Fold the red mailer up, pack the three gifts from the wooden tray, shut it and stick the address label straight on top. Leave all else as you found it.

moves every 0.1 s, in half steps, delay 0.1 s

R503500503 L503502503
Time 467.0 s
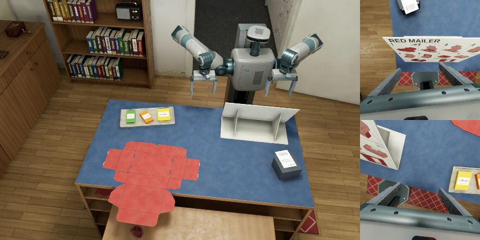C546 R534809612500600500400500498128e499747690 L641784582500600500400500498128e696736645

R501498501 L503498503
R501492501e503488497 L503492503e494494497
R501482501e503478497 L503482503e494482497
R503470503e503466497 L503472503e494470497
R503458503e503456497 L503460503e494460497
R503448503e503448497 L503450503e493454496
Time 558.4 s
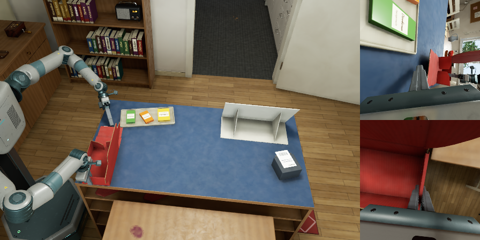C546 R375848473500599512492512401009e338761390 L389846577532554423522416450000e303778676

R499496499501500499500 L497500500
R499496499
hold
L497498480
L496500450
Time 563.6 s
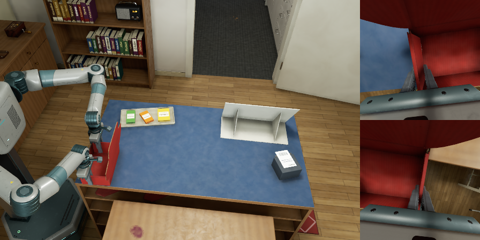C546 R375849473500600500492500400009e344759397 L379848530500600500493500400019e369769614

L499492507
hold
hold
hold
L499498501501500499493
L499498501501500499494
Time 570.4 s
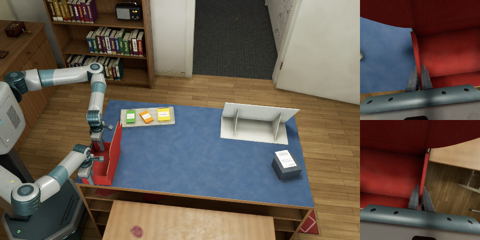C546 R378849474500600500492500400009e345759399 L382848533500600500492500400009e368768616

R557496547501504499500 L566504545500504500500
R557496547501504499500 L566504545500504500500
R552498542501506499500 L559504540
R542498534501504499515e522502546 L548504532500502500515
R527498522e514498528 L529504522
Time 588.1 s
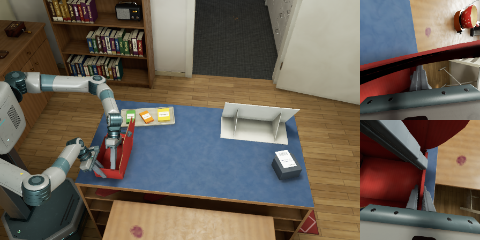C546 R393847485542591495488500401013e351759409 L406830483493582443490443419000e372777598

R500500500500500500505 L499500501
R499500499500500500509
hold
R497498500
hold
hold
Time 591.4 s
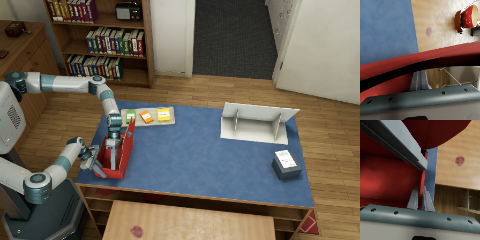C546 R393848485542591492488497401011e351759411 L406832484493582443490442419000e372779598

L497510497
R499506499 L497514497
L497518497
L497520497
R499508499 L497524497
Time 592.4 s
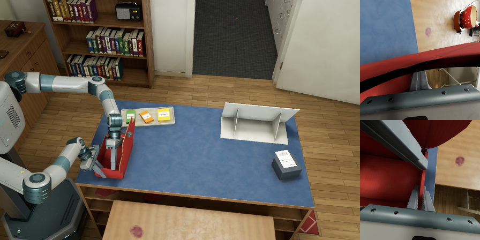C546 R393848485542590492489497401011e352759411 L406832484493581442490441420000e371780598

hold
hold
hold
hold
L497512497
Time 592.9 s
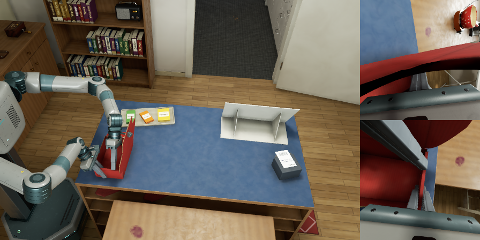C546 R393848485542590492489497401011e352759411 L406832484493581442490441420000e371780598

L497502500
R499500501503500500500 L497492500
R500496506506500500509 L497482503
R500494506506500500500 L497480503
hold
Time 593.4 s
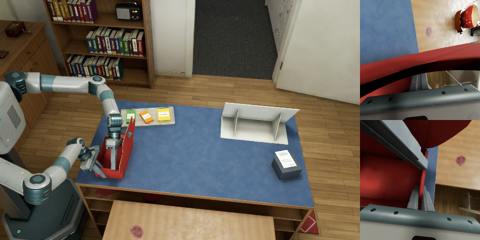C546 R393849485542591495489499401020e351759410 L406831484493582443490442419000e372778598

hold
hold
L499498501
hold
R497498500
hold
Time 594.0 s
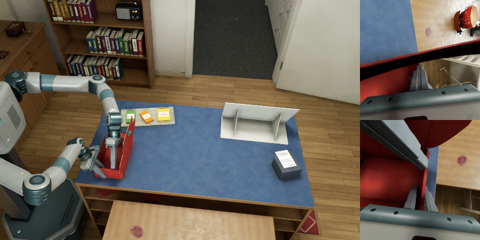C546 R393848485542591495489500401020e351759410 L406830484493582443490443419000e372777598

hold
R499500504500500500506 L499498499494500500500
R500502511500500500514 L500498497490500501500
R498502516 L499498499490500501500
R500502517
hold
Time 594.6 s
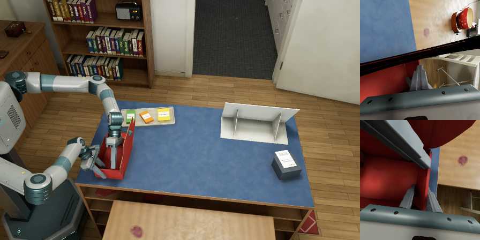C546 R393848487542591495489500401034e352760411 L407829484493579439491439421000e371779600

hold
L497508500
L497516500
L499522499
L497520497
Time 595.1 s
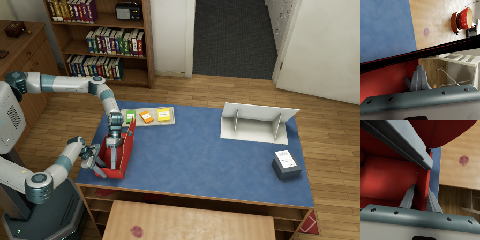C546 R393848488542591495489500401034e352760412 L407832484493579439491439422000e371781600

L497516497
L497520497e500506494
L497524497
L499526496
hold
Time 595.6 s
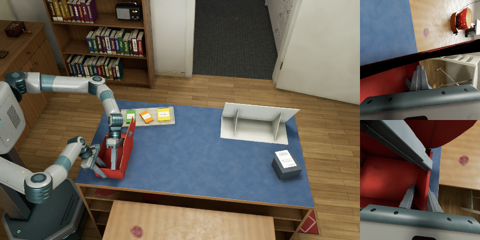C546 R393848488542591495489500401035e352760412 L407832484493578438491437423000e371781600

hold
hold
hold
hold
hold
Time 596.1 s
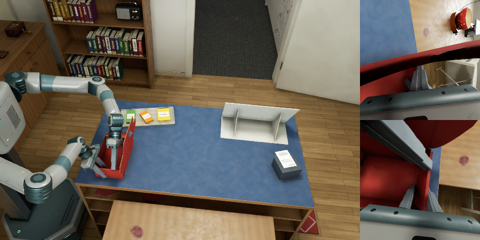C546 R393848488542591495489500401035e352760412 L407832483492578438491437423000e371781600

hold
L497522497
L499512499
L497500503
L494484514
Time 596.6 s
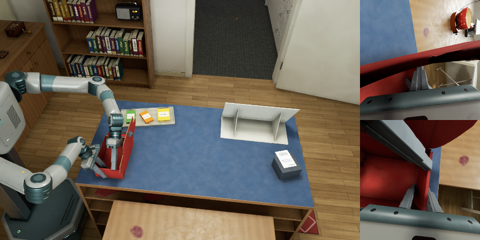C546 R393848488542591495489500401034e352760412 L407832484492578438491437423000e371781600

R499498501 L491470528504496499500
R497494500 L488458545511488503500
R496490501 L485458559524478507500
R496486501 L485468568539466512500
R497488500 L485478571554456515500
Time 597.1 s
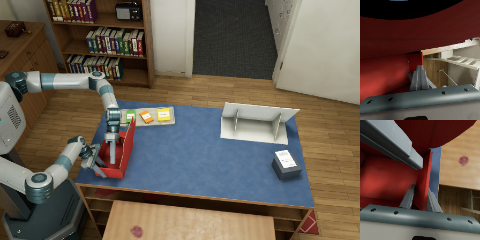C546 R394848488542591495489500401034e352760412 L405826491495583445499445417000e371775605

L486484572559448518500
R499496499 L486486572559442518510
L489490575545434518507
L489492578532424513528
L492498581521418510500
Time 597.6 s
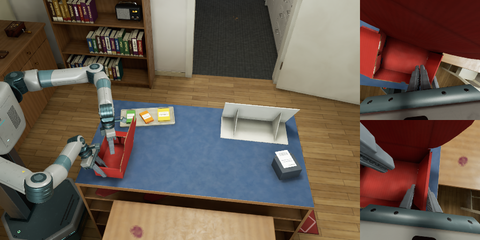C546 R394847488541591495489500401034e352759412 L403823507500598479541481411005e373758601

L495502578517416509533e491474531
L499510576515416510500e491482528
Re501498501 L502512574517416509524e493488524
L503516572515416507500
L505516571515418507504
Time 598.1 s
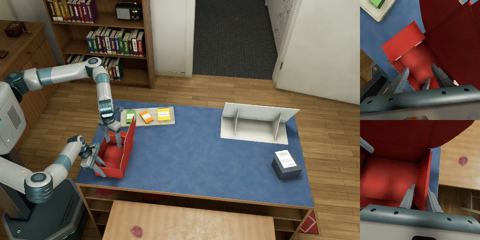C546 R393847488541591495489500401034e352759412 L403825523502600492587495450076e371753608

L503518564511434506500
L502514551508452503500
L501508533504474501500
hold
hold
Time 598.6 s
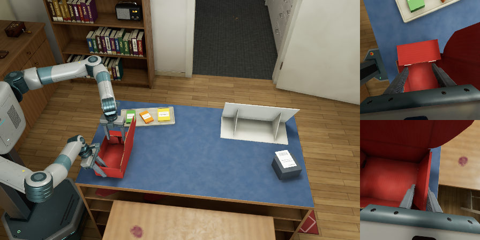C546 R393847488542591495489500401034e352758412 L404828535500600499599500488080e370754613

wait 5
L499496499
hold
hold
L497498500
hold
L497500500500500500504
L500510503
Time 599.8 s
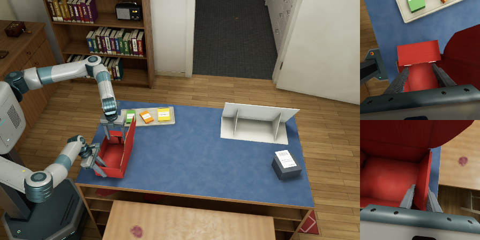C546 R393847488542591495489500401034e352758412 L404828535500600500599500488080e370754613

L501518507
L503518520
L504512530
L501506533
L501504527
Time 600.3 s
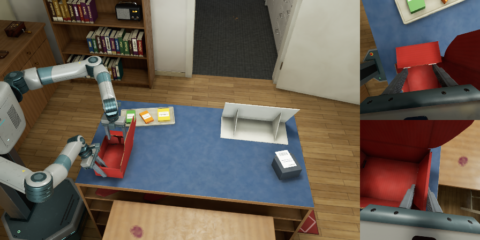C546 R394847488541591495489500401034e352758412 L405831538500600500599500488084e368755616

L498508516
L499510507
L497510503
hold
hold
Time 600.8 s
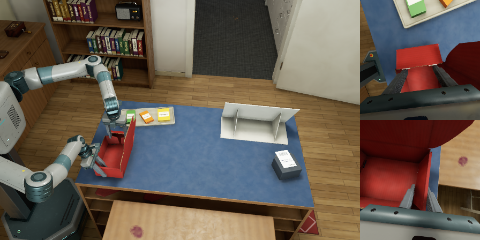C546 R394847488542591495489500401034e352758412 L405833541500600500599500488084e368756618

L497502500500500500495
L497504500
L497504500500500500491
L497506500
L497506500501500501495
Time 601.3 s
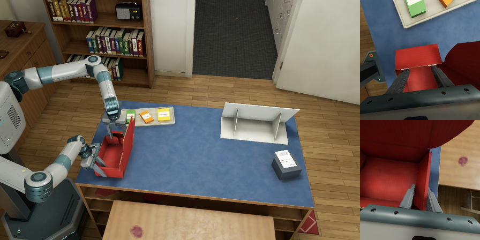C546 R393847488542591495489500401034e352758412 L405833541500600500599500488073e368757618

L497508500
hold
L497508500500500500500
hold
hold
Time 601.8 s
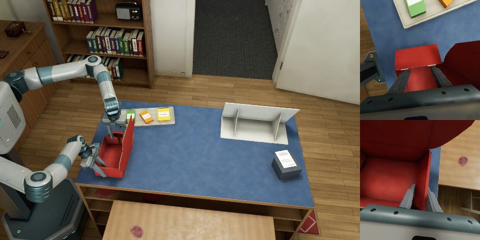C546 R393847488542591495489500401034e352758412 L405833541501600500599499488068e368757617

hold
L497510500
L497514500
L497516500
L496518499
hold
L497520500500500503497
hold
L496518501499500501497
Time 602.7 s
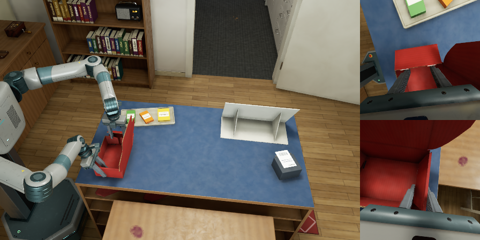C546 R393847488542591495489500401034e352758412 L405834541501600500599499488063e368757617

hold
hold
hold
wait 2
R499498496
R499498490500500500490
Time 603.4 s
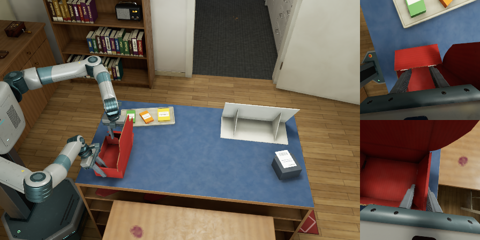C546 R393847488542591495489500401034e352758412 L405834541501600500599499488059e368757617

R497500486
R497500489501500499490
R497504489500500500491
R497506491500500500495
R499510493
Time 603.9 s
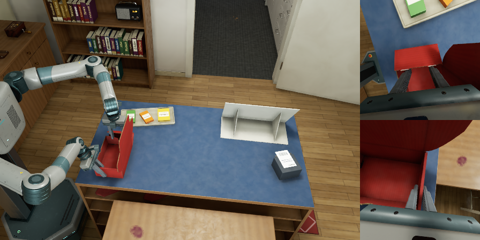C546 R393847485542591496489500401013e351759409 L405834541501600500599499488059e368757617

R499512496
R499512496
R499512496
hold
hold
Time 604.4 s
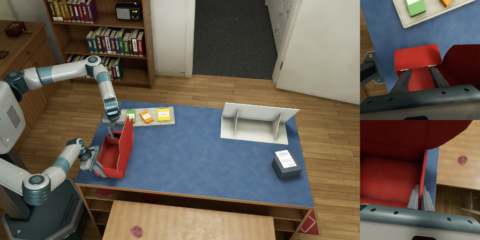C546 R393849485542591495489500401010e351760409 L405834541501600500599499488059e368757617

hold
hold
R500500506500500500517
R500500511
R501498513
R500498508
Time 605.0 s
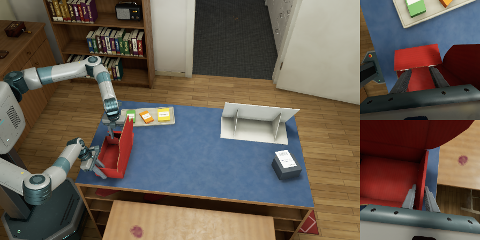C546 R393849486542591495489500401027e351760410 L405834541501600500599499488059e368757617

hold
hold
hold
R500486500
R499474499
R499468496
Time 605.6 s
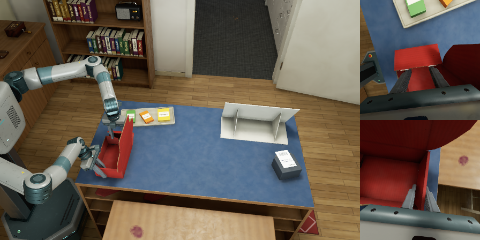C546 R393848487542591496489500401027e352760411 L405834541501600500599499488059e368757617

R499472493500502500489
R497482491
R499490493500500500492
R499500493
R500506497 L496514499500500503500
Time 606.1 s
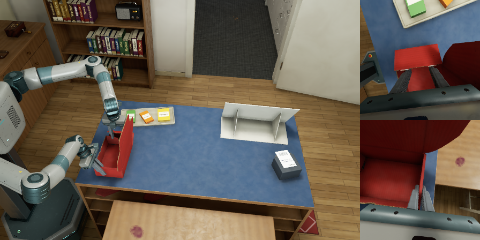C546 R393844486542591495488499401009e351757410 L405834541501600500599499488059e368757617

R499512499
R499516499501500499497
R500520500
R500524500
R499530499
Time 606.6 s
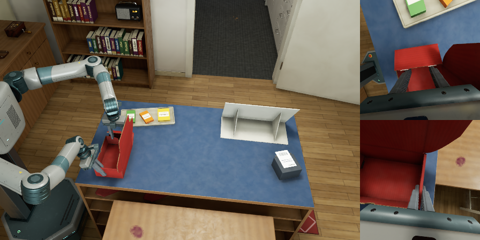C546 R393845486542591495489500401009e351758410 L405834541501600500599499488060e368757617

R499534499
R499536499
R499534499500500503506
hold
hold
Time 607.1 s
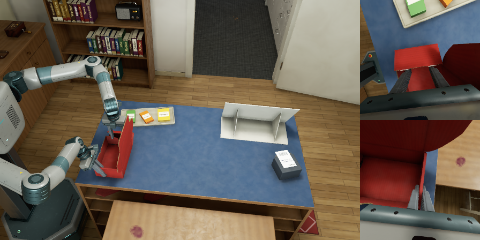C546 R393847485543590495489500401009e351759410 L405834541501600500599499488060e368757617

hold
hold
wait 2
L493494501500510503490
L487474498499524501475
L475458491496562501500
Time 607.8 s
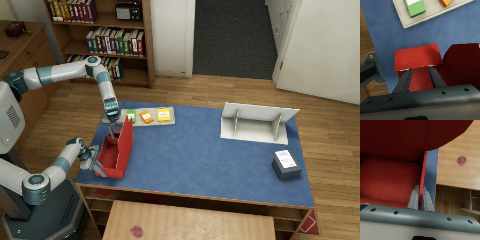C546 R393848485542591495489500401009e351760410 L404833541500600500599500483035e368757617

L463446480492598500485e493472515
L462456461486624497500
L472466443480634494488
L488478422473634490500
L505486405463630485495
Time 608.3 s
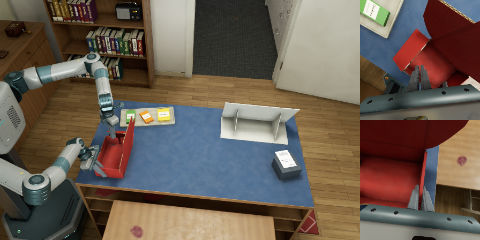C546 R393848485542591495489500401009e351760410 L399824532499599489553491416005e367754619

L521492387456614481500
L533498376449592480500
L533502367446560485500e512564461
L528506366446534491500
L519510370455514497500
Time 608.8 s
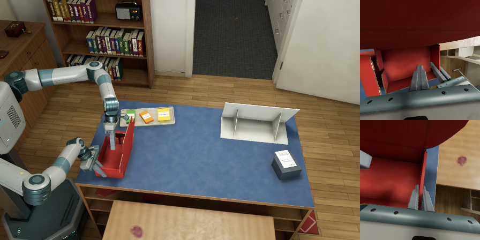C546 R393848485542591495489500401009e351760410 L404824506494590456492456411000e370766612

L507516376466504500500
L500520394480500500500
L495522415
L495516449496498499500
hold
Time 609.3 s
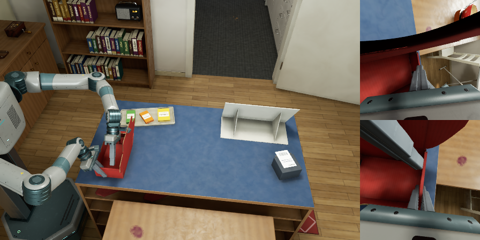C546 R393848485542591495489500401009e351760410 L405828485493582443490443418000e372775600

hold
hold
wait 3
L501500501
hold
hold
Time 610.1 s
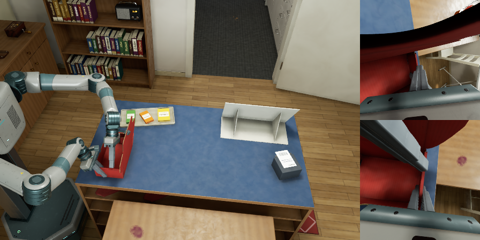C546 R393848485542591495489500401009e351760410 L405828484494582443490443419000e372775600

hold
R497510500 L500506500
R499508501 L500514500
R499506501 L500520500
R499504501 L499520501
R499502501 L497520503
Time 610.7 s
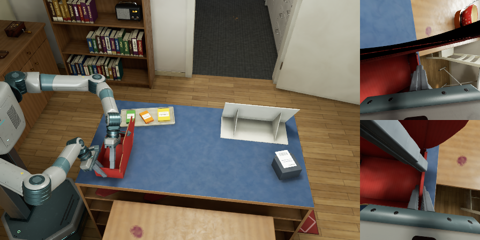C546 R393848485542591495489500401009e351760410 L405831484494582443490443419000e372776599

R499502501500500500510 L497518503
hold
L497516503
hold
L497516503
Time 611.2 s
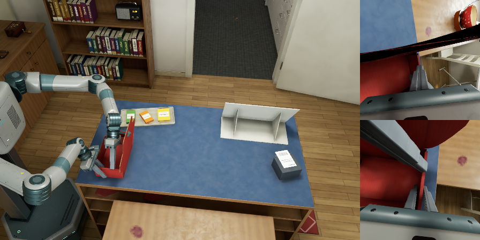C546 R393848486542591495489500401019e351760410 L405832484494581442490441420000e371778600

R499498499500500500492
hold
hold
hold
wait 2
L497498503
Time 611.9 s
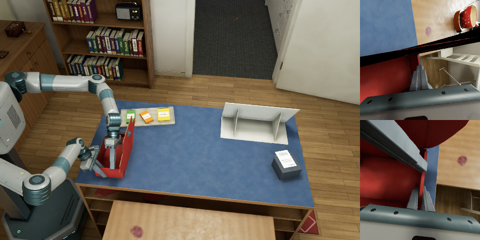C546 R393848486542591495489500401011e351760410 L405832484494581442490441420000e371778600

R500500500500500500503 L497482506
L498468524506500500500
L498456547510500499500
L498462578520496500500
L495470600530490502510
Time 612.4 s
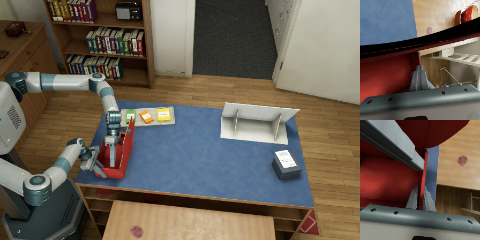C546 R393848485542591496489500401014e351760410 L405828488494583444491444418000e371775602

L487484613542474509500e497432534
L479494619551454515525e498424524
L469500611554426520500
R497498500 L463506606551404523520
L469512597545386520500
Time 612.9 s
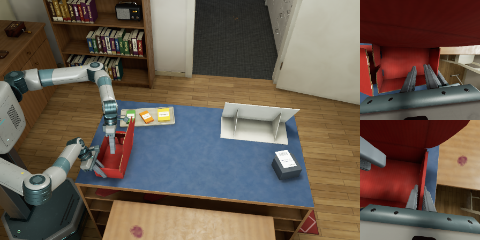C546 R393848486542591495489500401014e351759410 L403825511498595469515470406025e371760610

L481516592539374517515
L500520583532370513500e499476501
Re501502504 L517522575525370509500
L530520568517390503500e497498508
L532514561510418502500e494508517
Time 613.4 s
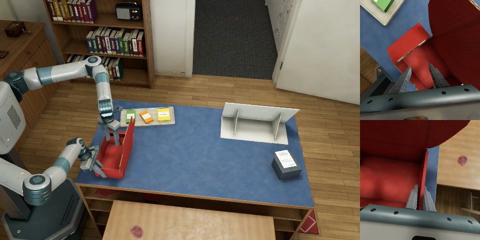C546 R393848486542591495489500401014e351759410 L401829531500600497592499460060e370752612

L522514554503450500500e490510527
L512508544e490508527
L505508531
L500512514
L499520504
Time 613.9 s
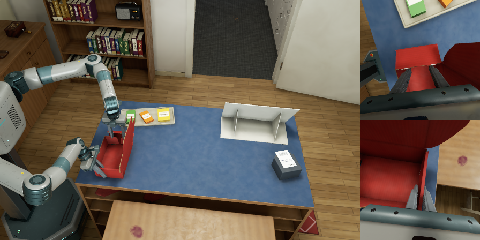C546 R393848486542591495489500401014e351760410 L405831541500600499599500489060e368754617

L497520500
L499518499
L497520500
L499522501501500501500
hold
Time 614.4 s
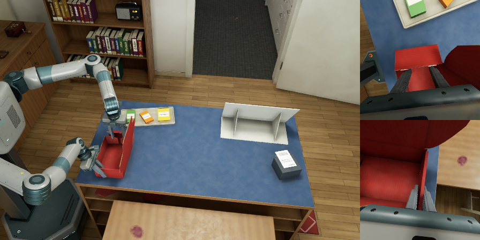C546 R393848486542591495489500401014e351760410 L405833541501600500599499489059e368755617

hold
hold
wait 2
R503502500
hold
hold
